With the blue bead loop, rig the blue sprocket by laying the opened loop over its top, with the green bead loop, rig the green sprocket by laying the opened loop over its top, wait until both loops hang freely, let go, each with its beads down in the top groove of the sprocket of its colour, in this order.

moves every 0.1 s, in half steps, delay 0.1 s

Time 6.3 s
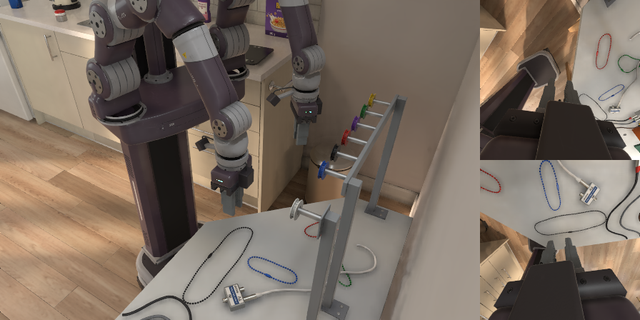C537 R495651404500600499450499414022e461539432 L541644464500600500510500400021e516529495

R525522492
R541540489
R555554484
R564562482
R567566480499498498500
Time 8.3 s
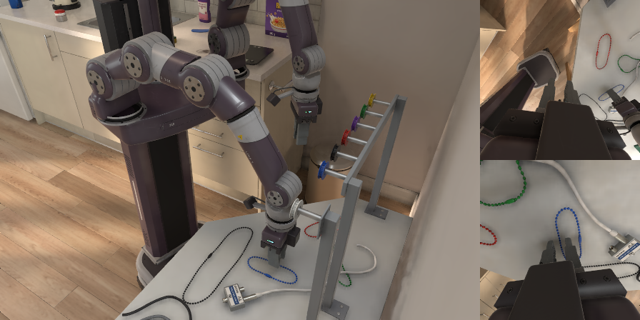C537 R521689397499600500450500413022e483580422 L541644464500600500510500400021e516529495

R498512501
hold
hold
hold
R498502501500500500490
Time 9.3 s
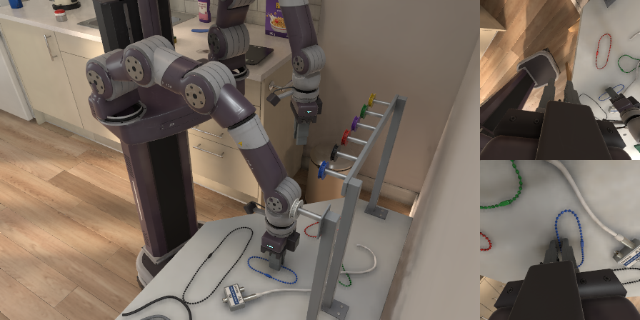C537 R522692397500600500450500413003e483582422 L541644464500600500510500400021e516529495

hold
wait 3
R496494501498496501500
R496482501497492500500
R500466497496486498500
R499454493494480500500 L497500500
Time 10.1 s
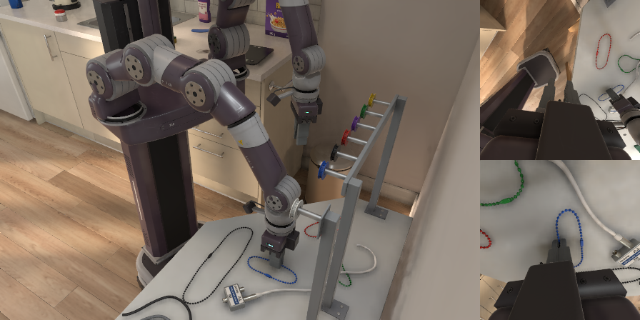C537 R521691397500600499453499412004e483580422 L541644464500600500510500400021e516529495

R499442490492476499500 L497508487
R500434487490472498500 L496520467499500498500
R501428486490468498500 L494536444
R501424486490466498500 L492550426497500497500
R500422487490466498500 L490558414495500497500
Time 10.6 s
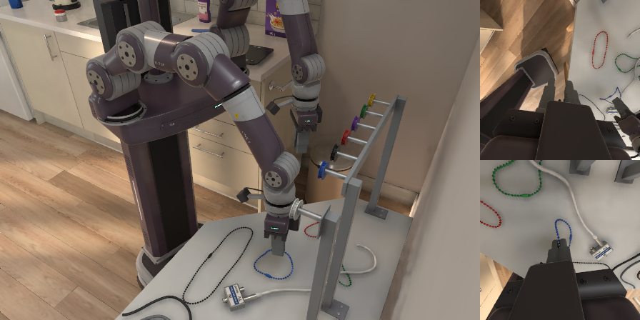C537 R522675394504600492476493403004e480567424 L540648457501600500510500400021e517534489

R498420491489466499500 L491558410
R497420497489466499500 L491558410495500497500
R499420498490466498500 L491560410495502497500
R498420501490466498500 L500564413495502497500
R498420501489466499500 L512566416495500497500
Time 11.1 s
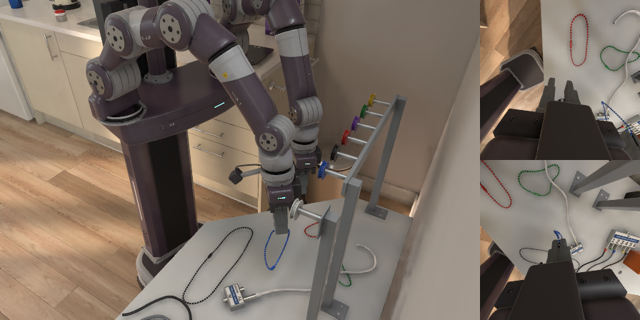C537 R522654391511598484508483402004e472550429 L538665432503600498510497400021e518551470

R498420501490466501500 L530564427493500495500
R500420503492466499500 L540560442
R500420503490466498500 L537546460493500498500
R500420503490466498500 L527528477
R498420504490466498500 L516512491
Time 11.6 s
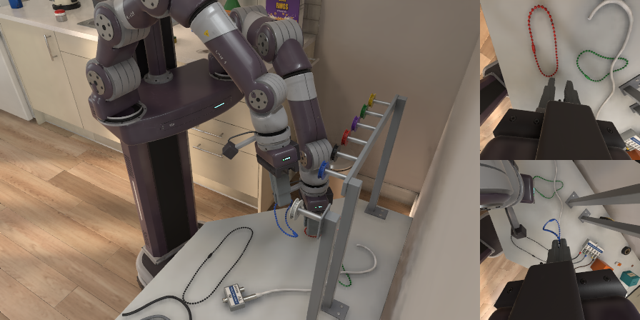C537 R522632391519596478538473412004e463537435 L546681414505600495509494401021e522573460

R497420503490466498500
R498420501490466498500
R498422501490466498500 L498500501
R498426501490468498500
R498432501490470498500
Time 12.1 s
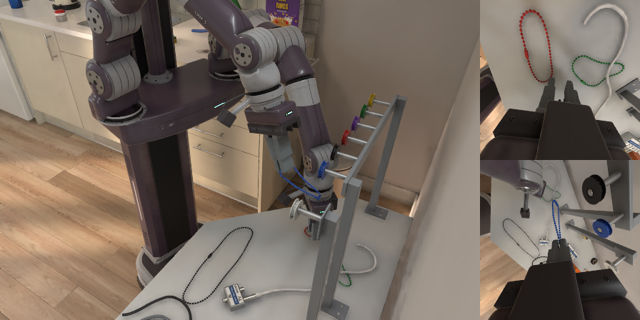C537 R522610391529593477564463432004e453527441 L548683413506600493509493401021e523576460

R501442502493476498500
R500454503494480500500
R498466501496486498500
R498478501497492500500
R498488501
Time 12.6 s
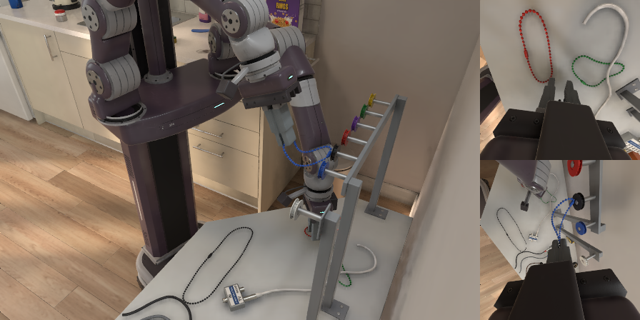C537 R522596391535591477576458450004e448523444 L548683413506600493509493401021e523576460

R500496503500498500500
hold
hold
hold
hold
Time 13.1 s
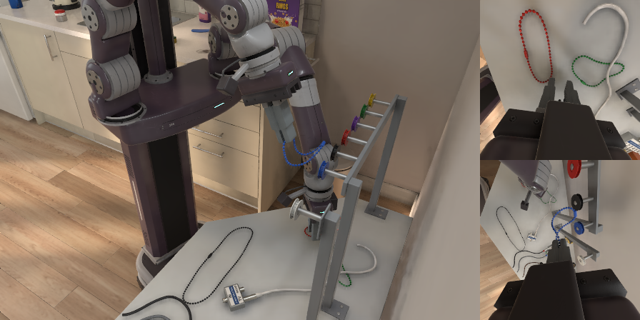C537 R522595391536591478577458452004e447523444 L548683413506600493509493401021e523576460

hold
hold
hold
hold
hold
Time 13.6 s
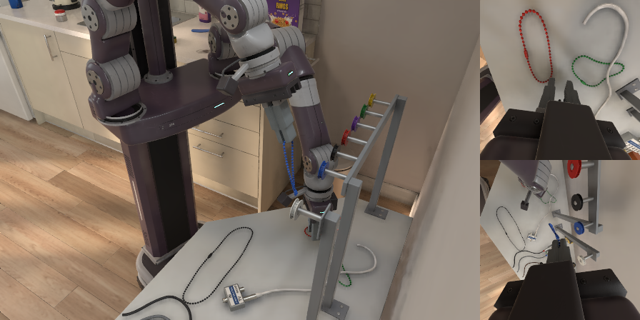C537 R522595391536591478577458452004e447523444 L548683413506600493509493401021e523576460

hold
hold
hold
hold
hold
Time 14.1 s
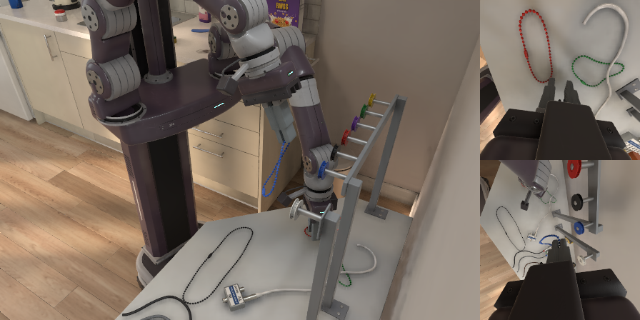C537 R522595391536591478577458452004e447523444 L548683413506600493509493401021e523576460

hold
hold
hold
hold
hold
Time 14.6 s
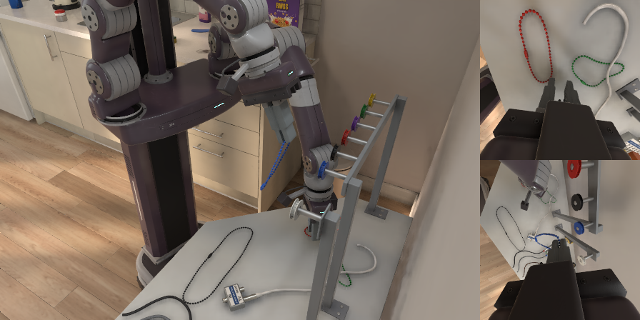C537 R522595391536591478577458452004e447523444 L548683413506600493509493401021e523576460

hold
hold
hold
hold
hold
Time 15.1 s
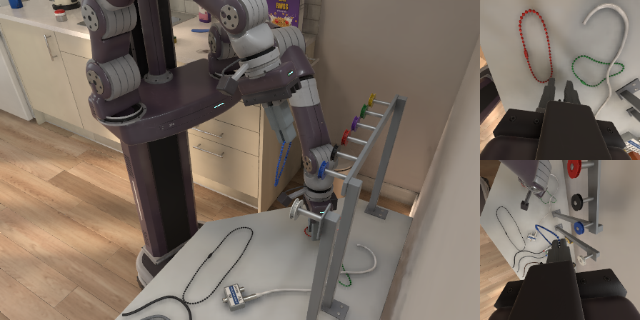C537 R522595391536591478577458452004e447523444 L548683413506600493509493401021e523576460

hold
hold
hold
hold
hold
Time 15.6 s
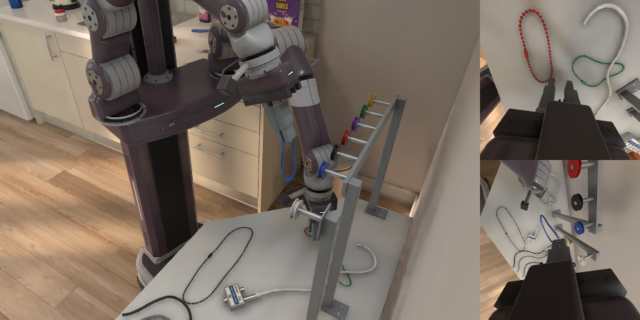C537 R522595391536591478577458452004e447523444 L548683413506600493509493401021e523576460

hold
hold
hold
hold
hold
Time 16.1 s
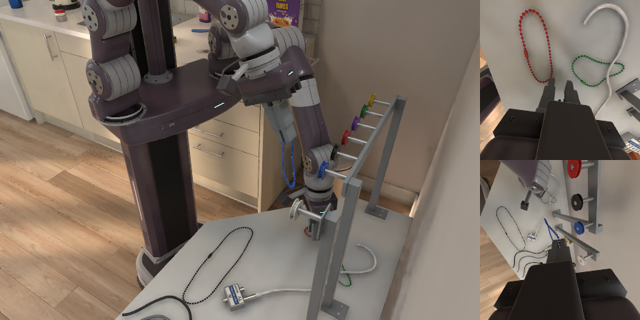C537 R522595391536591478577458452004e447523444 L548683413506600493509493401021e523576460

hold
hold
hold
hold
hold
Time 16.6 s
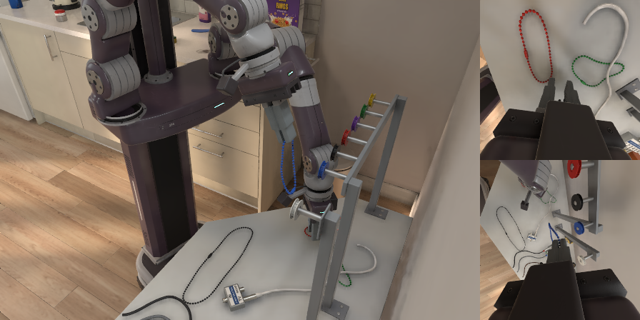C537 R522595391536591478577458452004e447523444 L548683413506600493509493401021e523576460

hold
hold
hold
hold
hold
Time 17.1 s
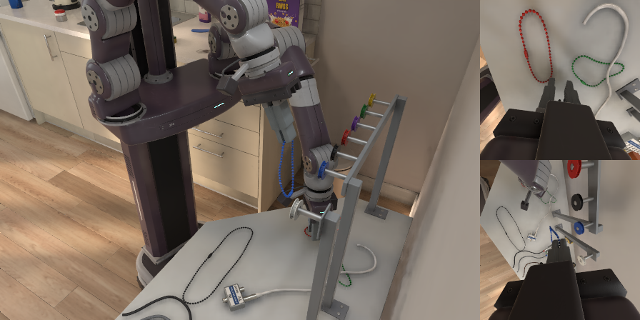C537 R522595391536591478577458452004e447523444 L548683413506600493509493401021e523576460

hold
hold
hold
hold
hold
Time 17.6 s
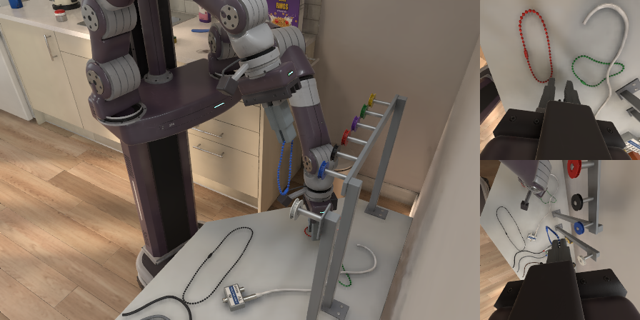C537 R522595391536591478577458452004e447523444 L548683413506600493509493401021e523576460

hold
hold
hold
hold
hold
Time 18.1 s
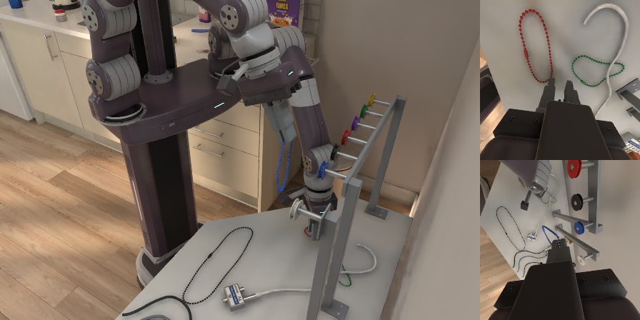C537 R522595391536591478577458452004e447523444 L548683413506600493509493401021e523576460

hold
hold
hold
hold
hold
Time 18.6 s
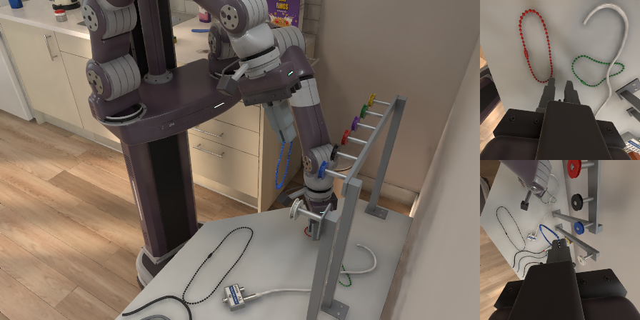C537 R522595391536591478577458452004e447523444 L548683413506600493509493401021e523576460

hold
hold
hold
hold
hold
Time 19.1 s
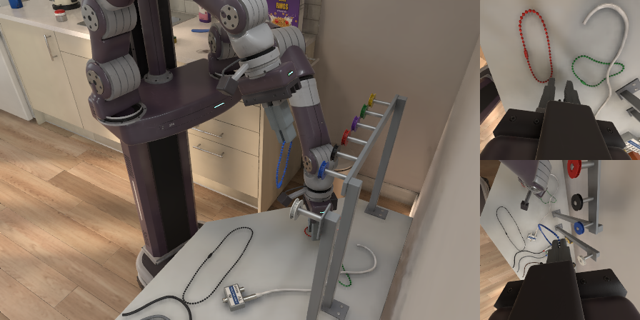C537 R522595391536591478577458452004e447523444 L548683413506600493509493401021e523576460

hold
hold
hold
hold
hold
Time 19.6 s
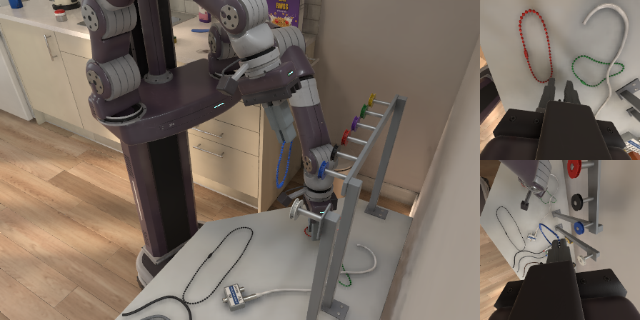C537 R522595391536591478577458452004e447523444 L548683413506600493509493401021e523576460

hold
hold
hold
hold
hold
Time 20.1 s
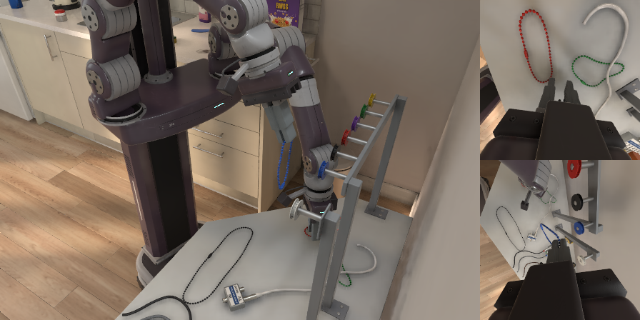C537 R522595391536591478577458452004e447523444 L548683413506600493509493401021e523576460

hold
hold
hold
hold
hold
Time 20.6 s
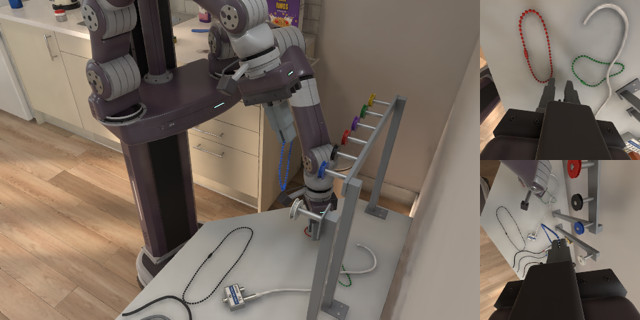C537 R522595391536591478577458452004e447523444 L548683413506600493509493401021e523576460

hold
hold
hold
hold
hold
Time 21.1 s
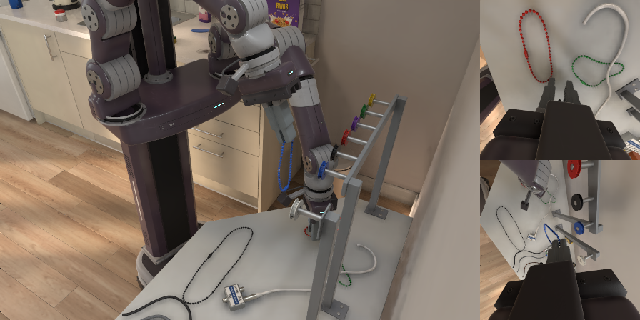C537 R522595391536591478577458452004e447523444 L548683413506600493509493401021e523576460

hold
hold
hold
hold
hold
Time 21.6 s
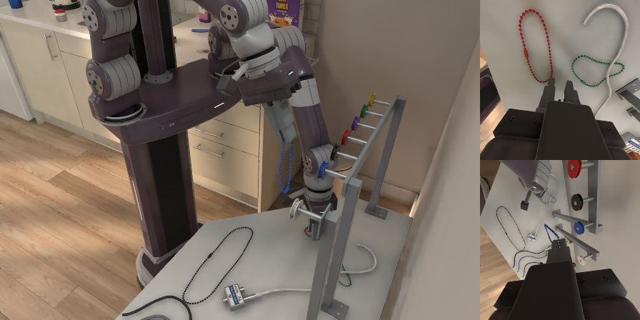C537 R522595391536591478577458452004e447523444 L548683413506600493509493401021e523576460

hold
hold
hold
hold
hold
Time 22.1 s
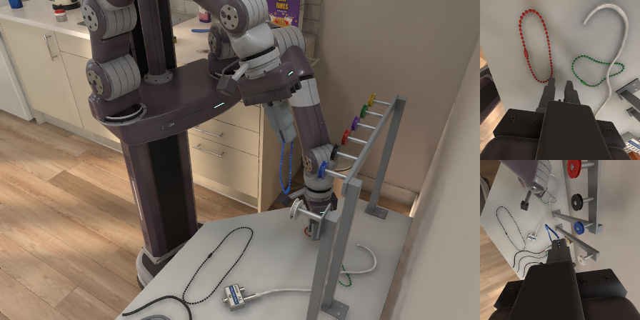C537 R522595391536591478577458452004e447523444 L548683413506600493509493401021e523576460

hold
hold
hold
hold
hold
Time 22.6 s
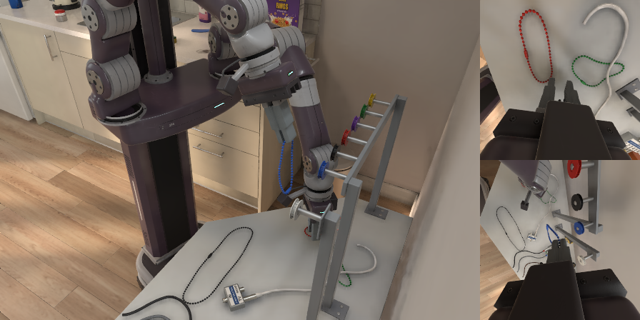C537 R522595391536591478577458452004e447523444 L548683413506600493509493401021e523576460

hold
hold
hold
hold
hold
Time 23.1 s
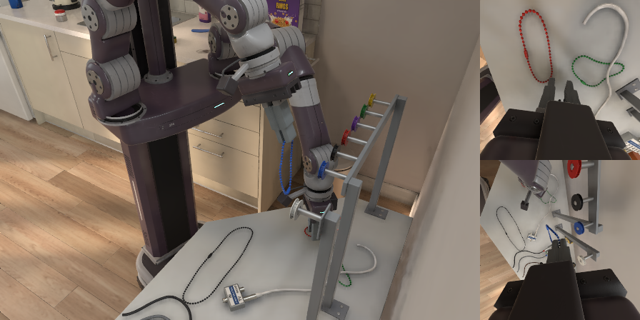C537 R522595391536591478577458452004e447523444 L548683413506600493509493401021e523576460

hold
hold
hold
hold
hold
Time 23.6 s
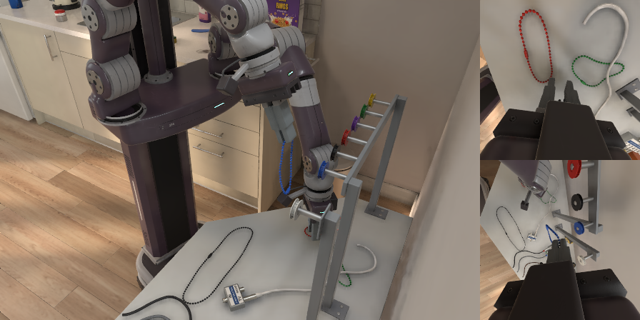C537 R522595391536591478577458452004e447523444 L548683413506600493509493401021e523576460

hold
hold
hold
hold
hold
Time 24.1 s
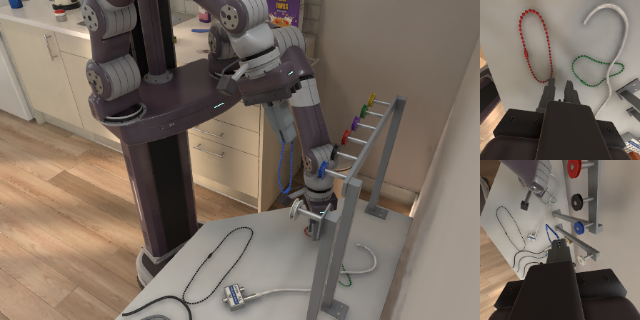C537 R522595391536591478577458452004e447523444 L548683413506600493509493401021e523576460

hold
hold
hold
hold
hold
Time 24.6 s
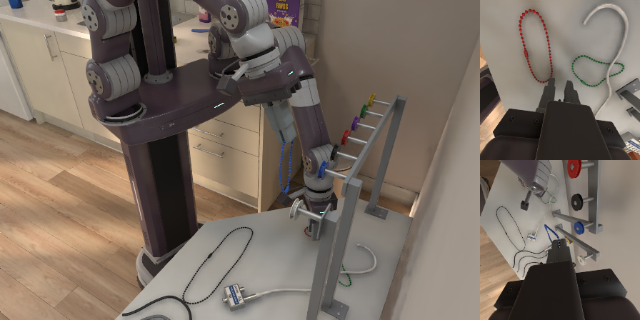C537 R522595391536591478577458452004e447523444 L548683413506600493509493401021e523576460

hold
hold
hold
hold
hold
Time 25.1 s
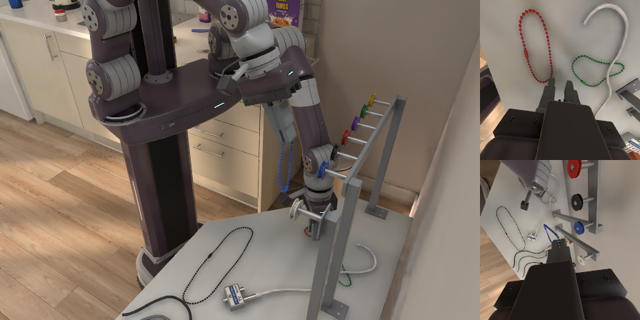C537 R522595391536591478577458452004e447523444 L548683413506600493509493401021e523576460

hold
hold
hold
hold
hold
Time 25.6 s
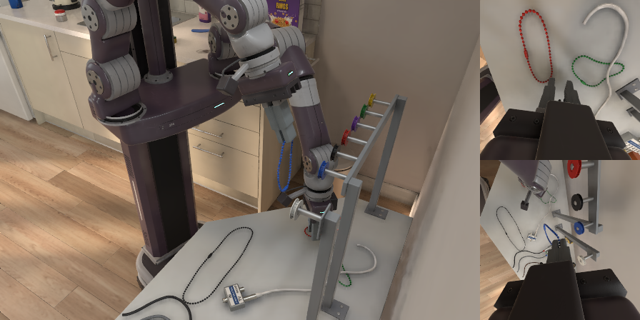C537 R522595391536591478577458452004e447523444 L548683413506600493509493401021e523576460

hold
hold
hold
hold
hold
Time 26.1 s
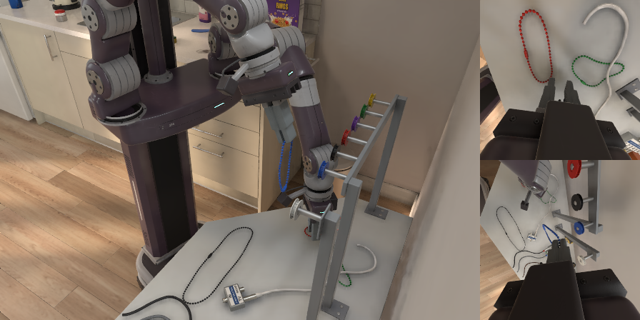C537 R522595391536591478577458452004e447523444 L548683413506600493509493401021e523576460

hold
hold
hold
hold
hold
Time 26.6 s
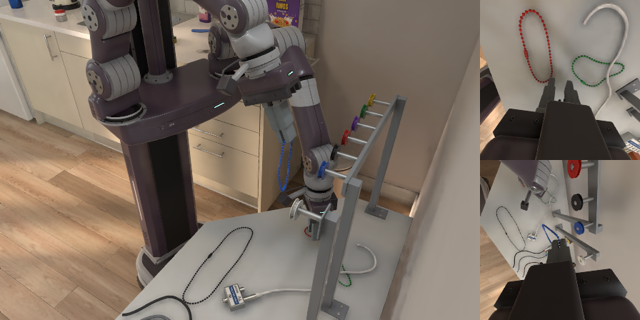C537 R522595391536591478577458452004e447523444 L548683413506600493509493401021e523576460

hold
hold
hold
hold
hold
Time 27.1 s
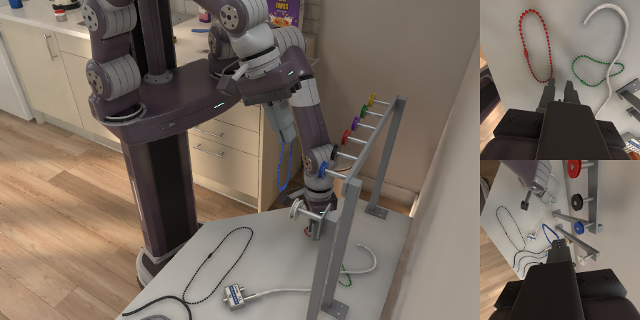C537 R522595391536591478577458452004e447523444 L548683413506600493509493401021e523576460

hold
hold
hold
hold
hold
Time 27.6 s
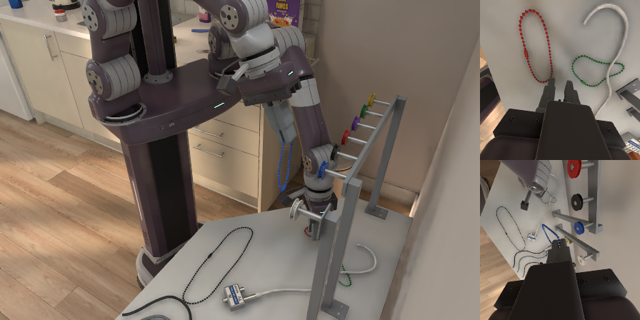C537 R522595391536591478577458452004e447523444 L548683413506600493509493401021e523576460

hold
hold
hold
hold
hold
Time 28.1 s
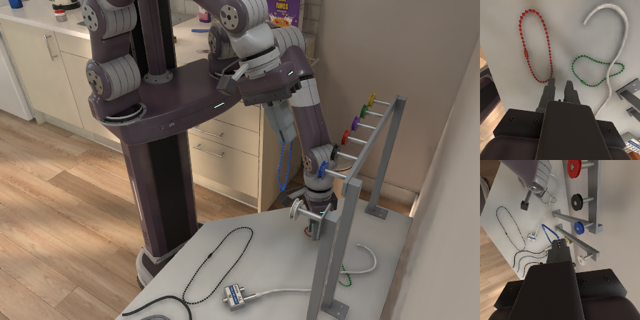C537 R522595391536591478577458452004e447523444 L548683413506600493509493401021e523576460

hold
hold
hold
hold
hold
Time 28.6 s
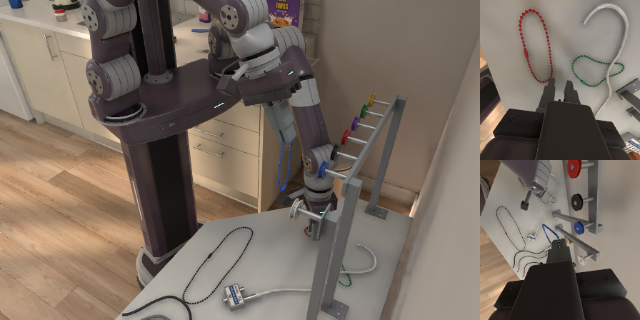C537 R522595391536591478577458452004e447523444 L548683413506600493509493401021e523576460

hold
hold
hold
hold
hold
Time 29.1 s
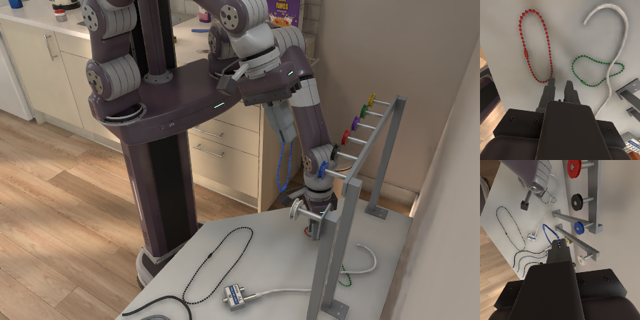C537 R522595391536591478577458452004e447523444 L548683413506600493509493401021e523576460

hold
hold
hold
hold
hold
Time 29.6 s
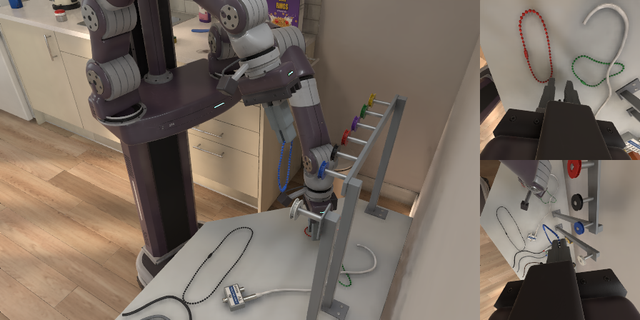C537 R522595391536591478577458452004e447523444 L548683413506600493509493401021e523576460

hold
hold
hold
hold
hold
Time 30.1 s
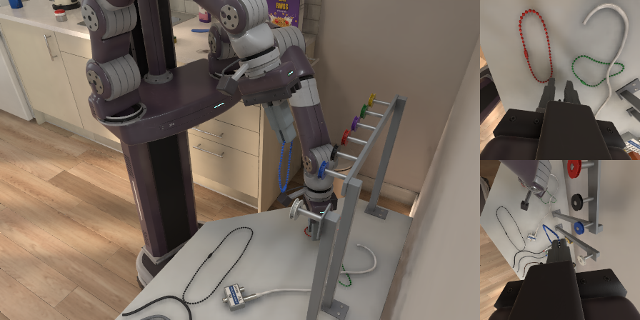C537 R522595391536591478577458452004e447523444 L548683413506600493509493401021e523576460

hold
hold
hold
hold
hold
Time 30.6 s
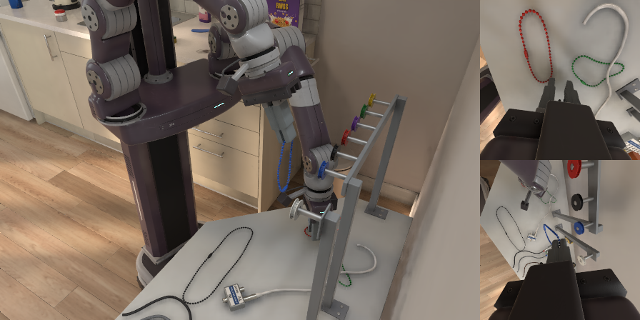C537 R522595391536591478577458452004e447523444 L548683413506600493509493401021e523576460

hold
hold
hold
hold
hold
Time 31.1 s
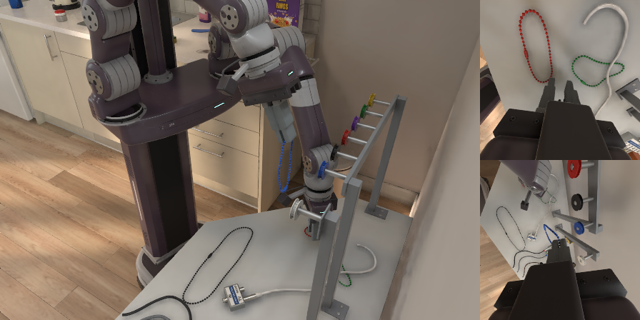C537 R522595391536591478577458452004e447523444 L548683413506600493509493401021e523576460

hold
hold
hold
hold
hold
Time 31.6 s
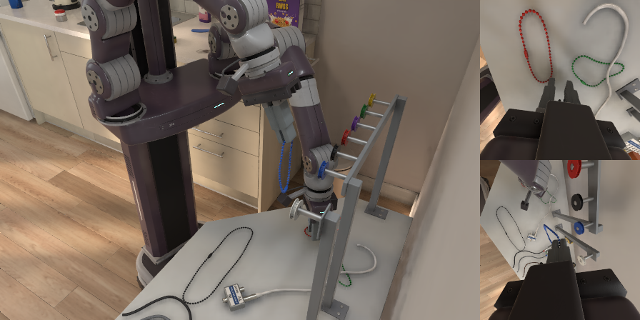C537 R522595391536591478577458452004e447523444 L548683413506600493509493401021e523576460

hold
hold
hold
hold
hold
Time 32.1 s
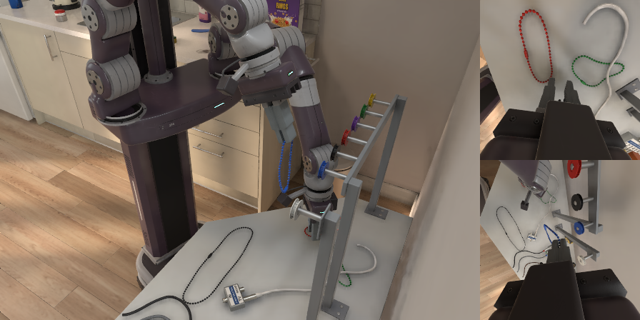C537 R522595391536591478577458452004e447523444 L548683413506600493509493401021e523576460

hold
hold
hold
hold
hold
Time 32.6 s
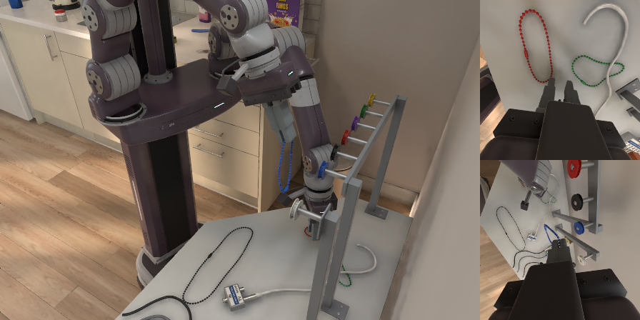C537 R522595391536591478577458452004e447523444 L548683413506600493509493401021e523576460

hold
hold
hold
hold
hold
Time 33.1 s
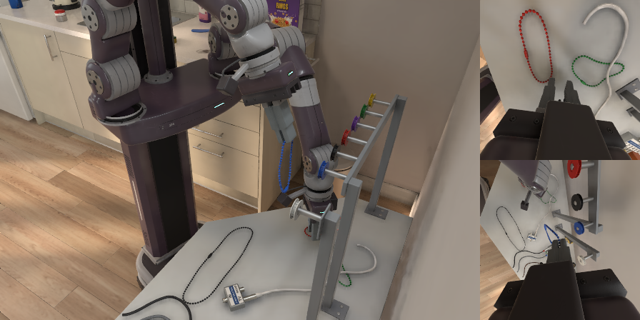C537 R522595391536591478577458452004e447523444 L548683413506600493509493401021e523576460

hold
hold
hold
hold
hold
